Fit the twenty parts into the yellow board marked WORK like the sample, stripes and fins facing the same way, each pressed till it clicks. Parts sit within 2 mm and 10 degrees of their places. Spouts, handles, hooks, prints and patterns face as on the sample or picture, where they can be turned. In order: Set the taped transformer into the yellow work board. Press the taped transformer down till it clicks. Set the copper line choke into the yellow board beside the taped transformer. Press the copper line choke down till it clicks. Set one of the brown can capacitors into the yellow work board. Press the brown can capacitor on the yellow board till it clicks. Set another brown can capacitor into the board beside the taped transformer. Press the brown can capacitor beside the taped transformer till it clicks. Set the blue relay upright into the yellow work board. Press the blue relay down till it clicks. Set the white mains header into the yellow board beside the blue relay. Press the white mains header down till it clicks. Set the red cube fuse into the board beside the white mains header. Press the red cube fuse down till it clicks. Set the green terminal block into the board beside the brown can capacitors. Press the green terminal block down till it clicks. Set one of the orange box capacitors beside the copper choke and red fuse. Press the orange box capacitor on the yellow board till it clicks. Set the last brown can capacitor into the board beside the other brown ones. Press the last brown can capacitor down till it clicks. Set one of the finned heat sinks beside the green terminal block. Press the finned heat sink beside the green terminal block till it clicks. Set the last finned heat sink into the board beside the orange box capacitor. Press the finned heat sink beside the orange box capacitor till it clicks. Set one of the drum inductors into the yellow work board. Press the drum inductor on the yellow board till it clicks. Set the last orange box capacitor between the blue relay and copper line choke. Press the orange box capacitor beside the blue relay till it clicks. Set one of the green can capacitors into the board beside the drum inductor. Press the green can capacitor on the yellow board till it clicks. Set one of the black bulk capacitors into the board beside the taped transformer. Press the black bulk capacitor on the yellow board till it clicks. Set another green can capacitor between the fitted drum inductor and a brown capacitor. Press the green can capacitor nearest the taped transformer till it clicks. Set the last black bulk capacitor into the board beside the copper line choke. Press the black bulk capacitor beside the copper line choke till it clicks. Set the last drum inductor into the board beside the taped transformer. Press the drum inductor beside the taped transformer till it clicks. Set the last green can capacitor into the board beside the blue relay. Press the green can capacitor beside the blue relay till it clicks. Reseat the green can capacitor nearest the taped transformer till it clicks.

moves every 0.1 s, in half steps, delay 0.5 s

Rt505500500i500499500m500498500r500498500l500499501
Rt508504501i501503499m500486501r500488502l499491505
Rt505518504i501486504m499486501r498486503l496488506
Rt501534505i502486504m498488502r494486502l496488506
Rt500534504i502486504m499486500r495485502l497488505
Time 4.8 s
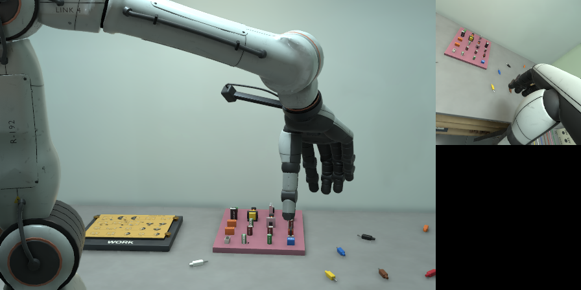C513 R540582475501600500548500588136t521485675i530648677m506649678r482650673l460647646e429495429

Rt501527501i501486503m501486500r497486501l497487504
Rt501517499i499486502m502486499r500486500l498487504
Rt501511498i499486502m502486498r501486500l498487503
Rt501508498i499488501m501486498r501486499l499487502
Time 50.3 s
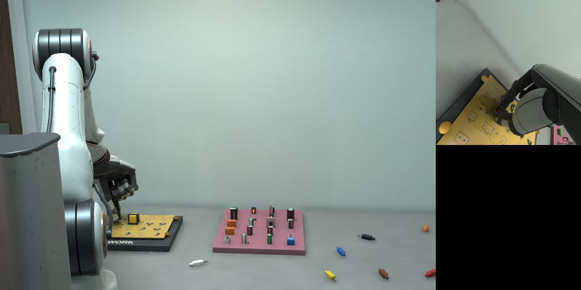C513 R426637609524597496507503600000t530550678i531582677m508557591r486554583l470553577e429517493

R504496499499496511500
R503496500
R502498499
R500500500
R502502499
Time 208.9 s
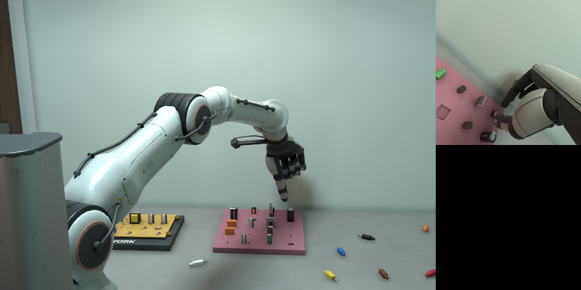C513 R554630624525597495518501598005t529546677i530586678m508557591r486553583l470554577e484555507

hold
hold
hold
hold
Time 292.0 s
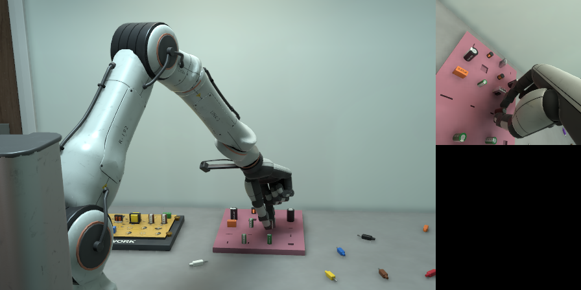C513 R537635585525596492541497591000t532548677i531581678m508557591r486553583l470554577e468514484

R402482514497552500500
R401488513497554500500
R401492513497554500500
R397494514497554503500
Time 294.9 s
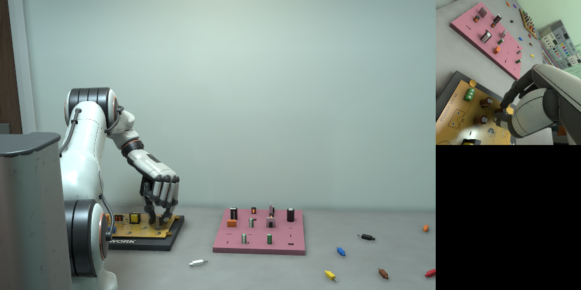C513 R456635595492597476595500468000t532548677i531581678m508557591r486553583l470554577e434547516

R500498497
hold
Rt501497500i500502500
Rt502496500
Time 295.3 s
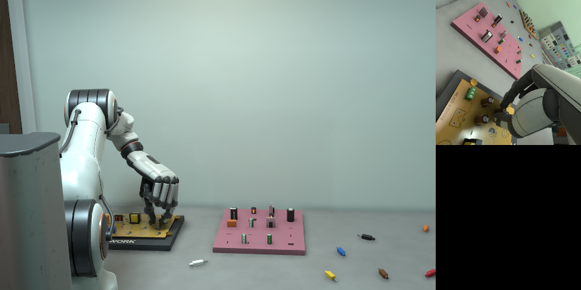C513 R456636595492597476595499468000t532548677i531581678m508557591r486553583l470554577e434548517

Rt503495500i499503500
Rt501498500
Rt498501500i500502500
Rt496502500
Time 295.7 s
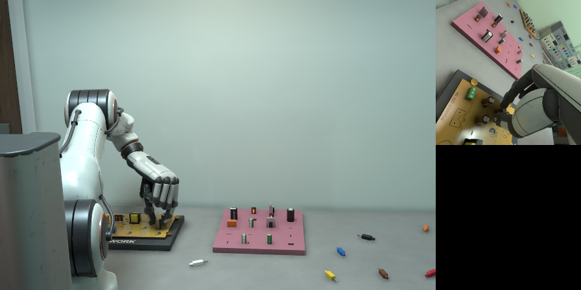C513 R456636595492597476595499468000t532548677i531582678m508557591r486553583l470554577e434548516

Ri500501500
hold
hold
Rt499500500
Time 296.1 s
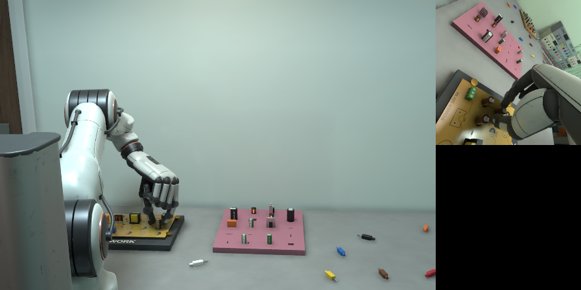C513 R456636595492597476595499468006t534544677i530585678m508557591r486553583l470554577e434548516

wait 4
R503498497
hold
hold
hold
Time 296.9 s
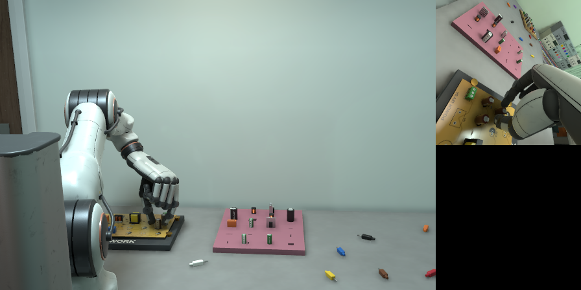C513 R456636595492597476595499468005t530545677i530586678m508557591r486553583l470554577e434548516

R500496497
R500494497
R499488498502500499500
R500480497504500499500
R502474496507500496500
R505474493512500495500
R509482489518500493500
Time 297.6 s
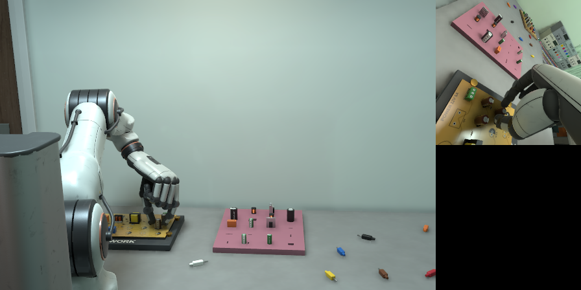C513 R456636595492597476595499468005t530545677i530586678m508557591r486553583l470554577e434547516

R517488483524500491500
R519496482526500491500
R518500485524500491500
R511504491513500494500
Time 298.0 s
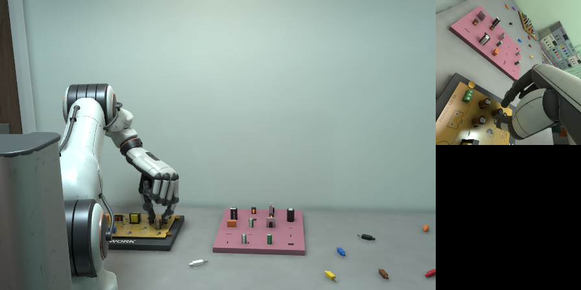C513 R457632595494598480595499468005t530545677i530586678m508557591r486553583l470554577e434541513

R503506495
R500510497
R500514497
R500518497t500500501
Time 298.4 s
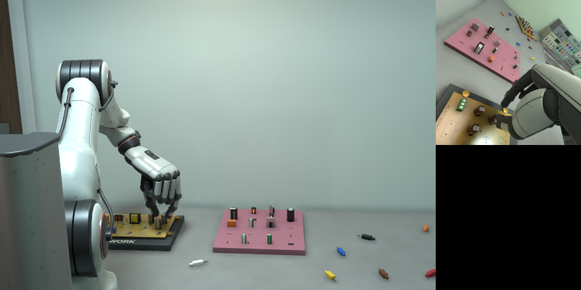C513 R460631593500600497595499468005t529545677i530586678m508557591r486553583l470554577e434528504

R499524496
R499532496t502497502
R500538494t503494502
R502540493t501490503
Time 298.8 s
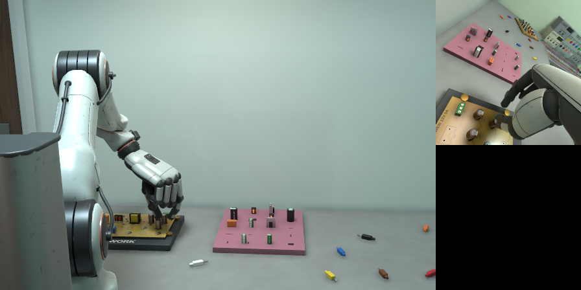C513 R461632593502600501595499468004t529546677i530586678m508557591r486553583l470554577e434527504

Rt500485504
Rt499480504
Rt499477504
R501538492t499474503
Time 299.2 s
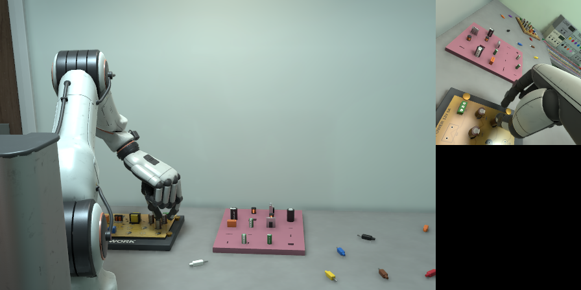C513 R460633594501600503595500468000t528550676i530586678m508557591r486553583l470554577e434527504

R498526491t499473503
R500512494492498496500t499473503
R513492503493488498500t499474503
R534476513495474497500t500481502
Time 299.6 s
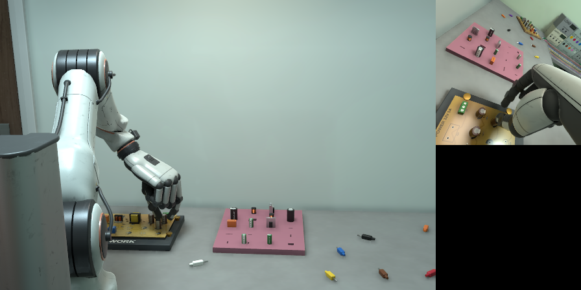C513 R461633594500600504595501468002t527549677i530586678m508557591r486553583l470554577e434527503

R567466524497460497500t503510499
R588470530497448500500t503521498
R598480536497442500500t502521498
R599486537499440498500
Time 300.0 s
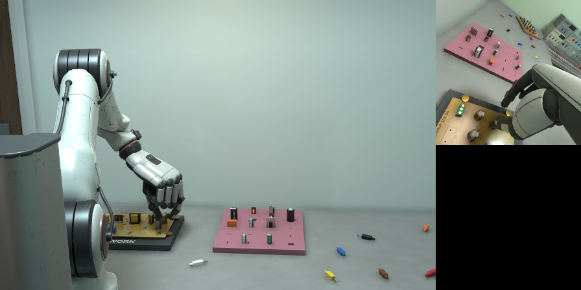C513 R462632593500600502595500469018t527533679i530586678m508557591r486553583l470554577e435526503

R602490537500438497500t500506499
R600492539502440499500
R600494539502440499500
R599494537503440497500
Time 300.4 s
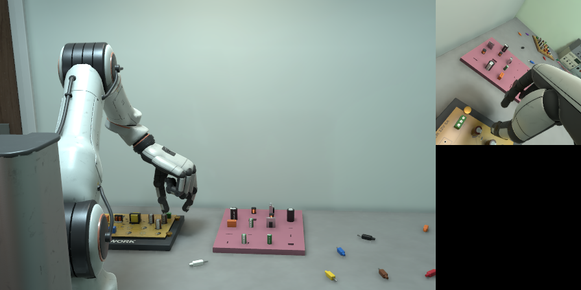C513 R476627599501600498600499502014t529537679i530586678m508557591r486553583l470554577e442522499

R589494532503446497500
R577494527504454499500
R572494526504458499500
R567496524504462499500
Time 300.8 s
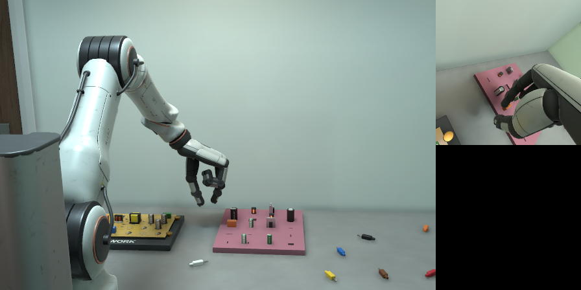C513 R498626608503600496589499546005t529546677i530586678m508557591r486553583l470554577e453521497

R560498522504466499500
R559498521503466497500
R559502521503464497500
R559506521504466499500
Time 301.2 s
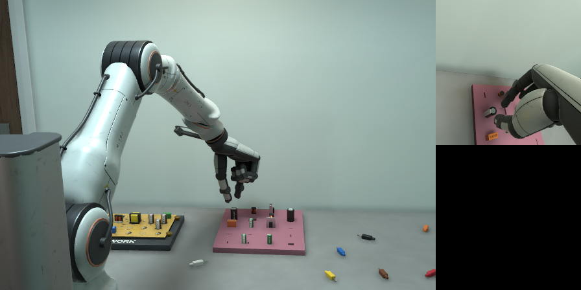C513 R516626615505600497564499577005t529546677i530586678m508557591r486553583l470554577e463525498

R556510521504468499500
R547516518503472500500
R533520511504478502500
R519518505504488502500
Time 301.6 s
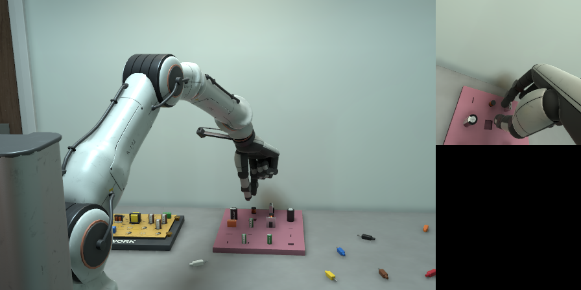C513 R530626620508600498541498591005t529546677i530586678m508557591r486553583l470554577e473533501

R508512501503496500500
R501504502
hold
hold
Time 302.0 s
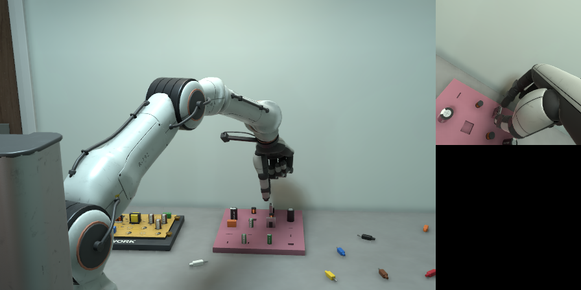C513 R541629625508600500519498598005t529546677i530586678m508557591r486553583l470554577e482546504

hold
hold
hold
R496498498
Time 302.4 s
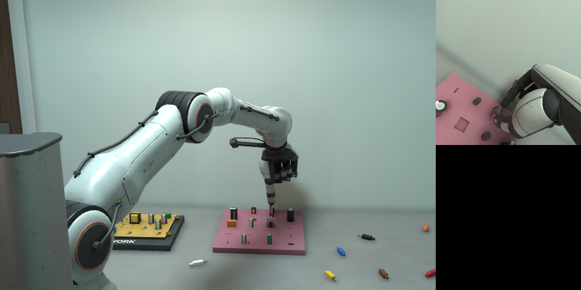C513 R543632626508600502516497599005t529546677i530586678m508557591r486553583l470554577e483549505

hold
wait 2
Rt500494500i500506501
hold
Ri500505500
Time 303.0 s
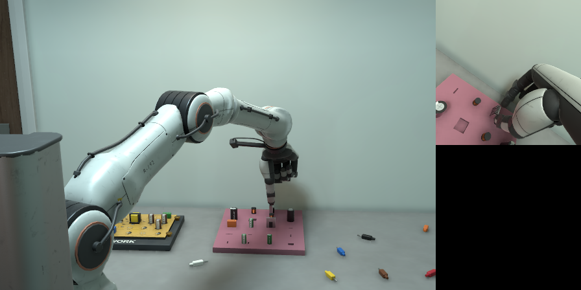C513 R542632626508600502516497599005t529546677i530586678m508557591r486553583l470554577e483548505

hold
hold
hold
hold
hold
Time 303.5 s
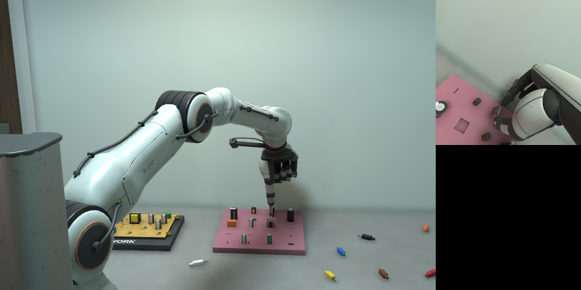C513 R542632626508600502516497599013t529540677i530591678m508557591r486553583l470554577e483548505

hold
R498504504500498500500
R499512508
R501522507
R500526503
R499524498
R497514497
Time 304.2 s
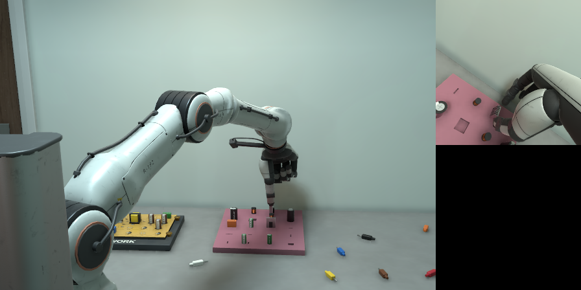C513 R542632626508600502515497599014t529540677i530592678m508557591r486553583l470554577e483549505

R497506497
R499500498
hold
hold
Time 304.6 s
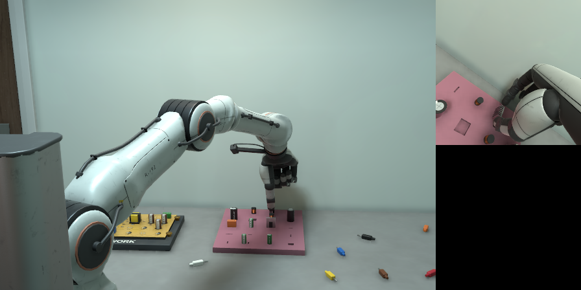C513 R542638627508600502515497599014t529540677i530592678m508557591r486553583l470554577e484553507

Rt500506500i500498500
Ri501497500
hold
Ri500497500
Rt501502499
hold
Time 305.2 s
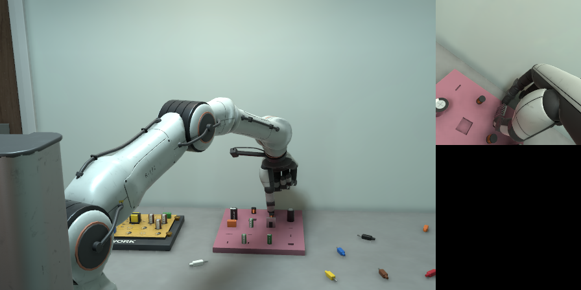C513 R542639627508600502515497599013t529540677i530592678m508557591r486553583l470554577e484553507

hold
Rt501504499
Rt502505499
Rt502506499
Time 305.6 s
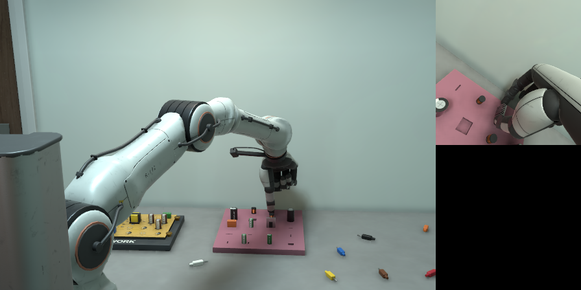C513 R542639627508600502515497599008t529544678i531590678m508557591r486553583l470554577e484553507

hold
hold
R499490498
R499484498
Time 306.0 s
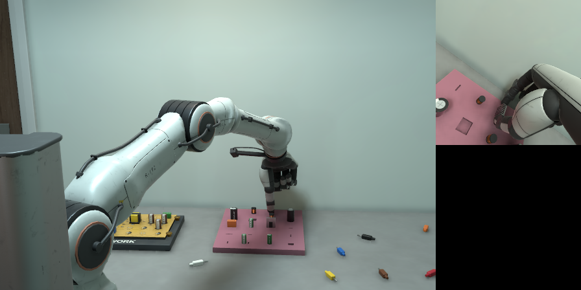C513 R542639627508600502515497599007t530545677i530589678m508557591r486553583l470554577e484553507

R499474498
R499472498
R499478498
hold
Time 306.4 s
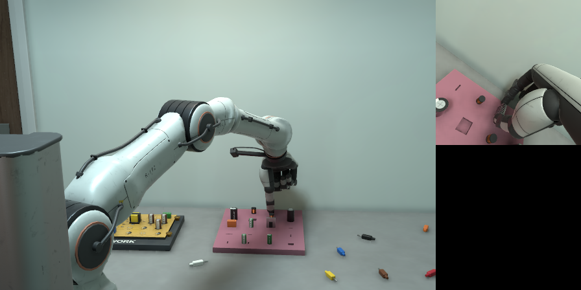C513 R542639627508600502515497599006t531546677i530590679m508557591r486553583l470554577e484553506

hold
hold
hold
hold
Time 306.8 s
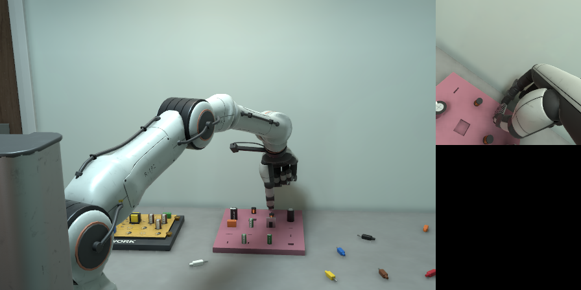C513 R543634627508600502515497599006t532547677i530591679m508557591r486553583l470554577e483552506

hold
hold
hold
hold
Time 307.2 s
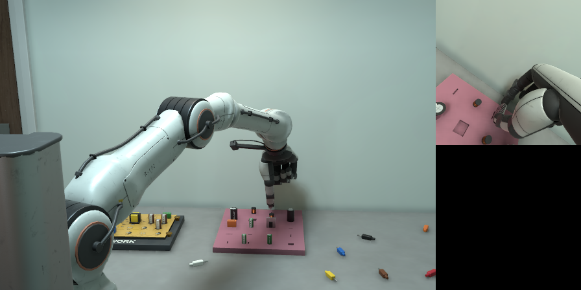C513 R542634627508600502515497599006t532547677i530591679m508557591r486553583l470554577e483552506

R493486498500502500500
R483476496500506500500
R466468494502514499500
R448470491502524499500
R433474491499530498500
R427482491499532498500
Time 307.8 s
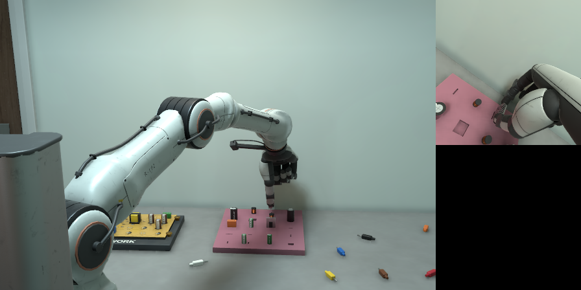C513 R542633627508600502516497599006t532547677i530591679m508557591r486553583l470554577e483551506

R427486491499532498500
R426488489499532498500
R427490491499532498500
R421494490499534498500
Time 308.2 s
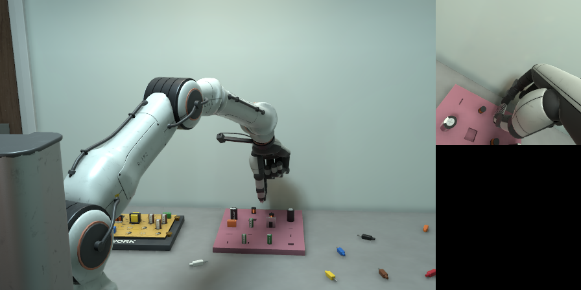C513 R532627626508600502531496595006t532547677i530591679m508557591r486553583l470554577e475538503

R413494489497538500500
R407492489499542498500
R400494487499546498500
R395494486497548497500
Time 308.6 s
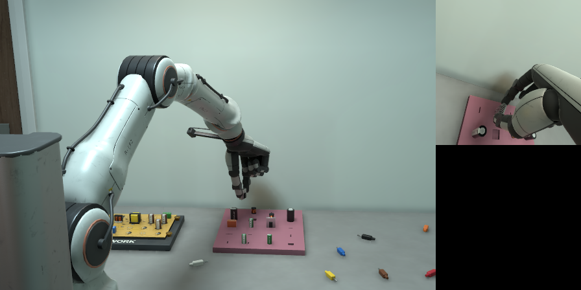C513 R517625624508600501553495584006t532547677i530591679m508557591r486553583l470554577e464529501

R396492488497548497500
R395494486499548498500
R393498488497548500500
R395500486497548500500
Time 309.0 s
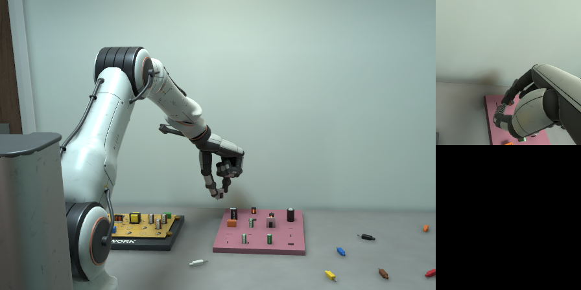C513 R496624622508600499577495564006t532547677i530591679m508557591r486553583l470554577e451525502

R399504485497546500500
R406510487497542500500
R420520489497536500500
R440530490496528501500
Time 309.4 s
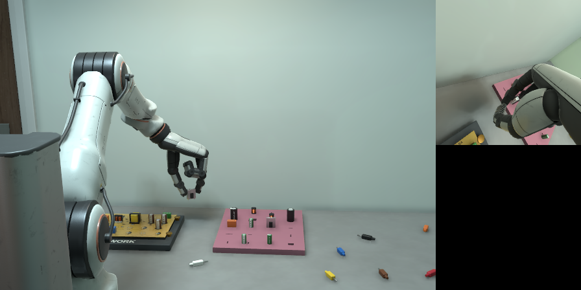C513 R474623619508600497594494532006t532547677i530591679m508557591r486553583l470554577e439530506

R465536493497516503500
R486538496498506501500
R498530494
R500520497
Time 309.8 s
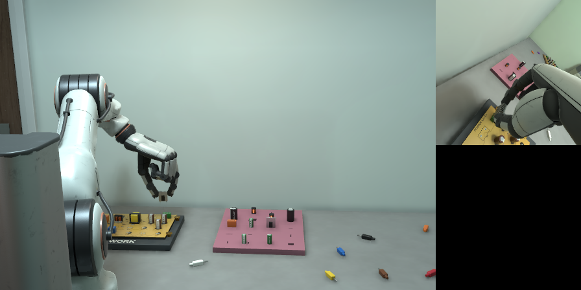C513 R454625617507600495600493502006t532547677i530591679m508557591r486553583l470554577e429543514

hold
hold
hold
hold
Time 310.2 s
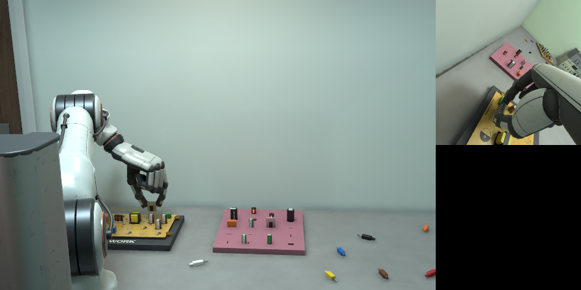C513 R448632616507600494600493494006t532547677i530591679m508557591r486553583l470554577e426550517

hold
R505500496
hold
hold
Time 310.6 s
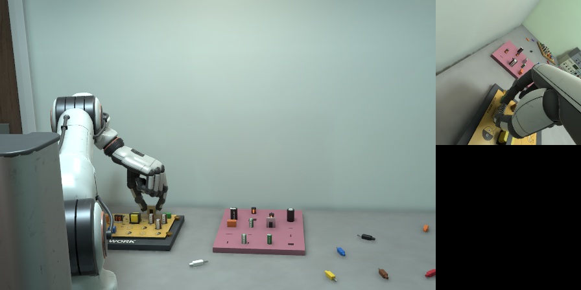C513 R448634616506600493600493494006t532547677i530591679m508557591r486553583l470554577e426551517

hold
R500500497500502500500
hold
R500502497
R500502497
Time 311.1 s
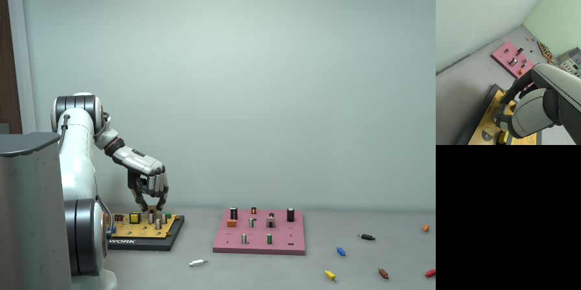C513 R449634616506600493600493494006t532547677i530591679m508557591r486553583l470554577e427551517

R500504497
hold
R502500499
hold
hold
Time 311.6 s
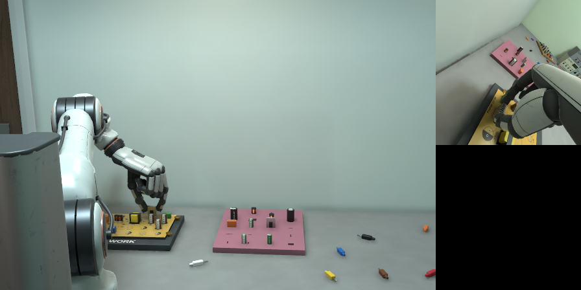C513 R449635616506600493600493493006t532547677i530591679m508557591r486553583l470554577e426552517

hold
Rt502495500i499503500
Rt504495500
Rt505496500
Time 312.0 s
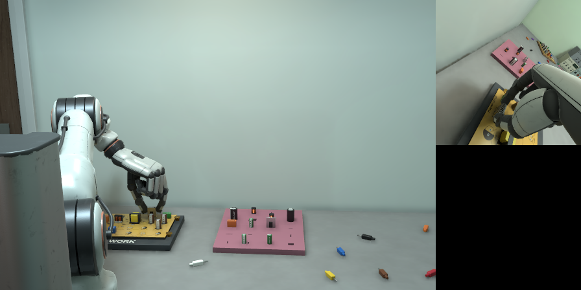C513 R449635616506600493600493493006t532547677i530591679m508557591r486553583l470554577e426552517

Rt500496500
Rt496498500i500499499
Rt495498500i500498499
Rt496500500
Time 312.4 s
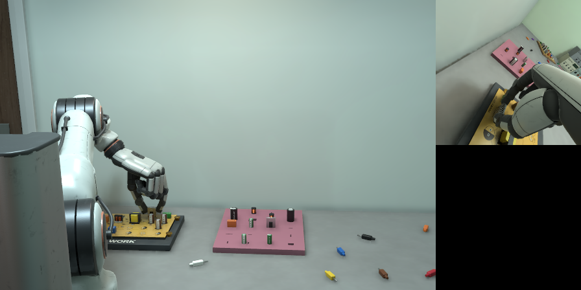C513 R449635616506600493600493493009t533545677i530592679m508557591r486553583l470554577e426552517

hold
hold
R502486496
R503476497
